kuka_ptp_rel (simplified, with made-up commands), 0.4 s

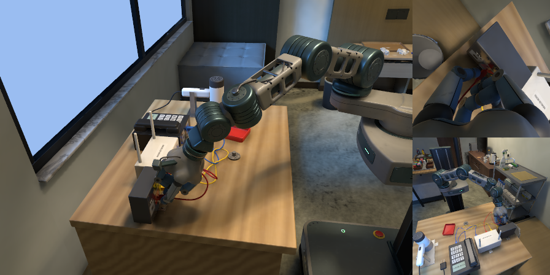R joints 20 -67 65 52 25 38 113, 722 305 54, 49 3 -87, 6 -100 0, 8, tips 0 -16 160, -16 0 127, 0 11 157, 23 0 96. Torso joints 565. Camera 493 911 638, 16 -83 -54, -99 -17 -3

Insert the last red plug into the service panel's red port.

PTP_REL {A1 -0.21, A2 0.40, A3 0.10, A4 -0.23, A5 -0.07, A6 0.08, A7 -0.17}
GRIP(0.0)
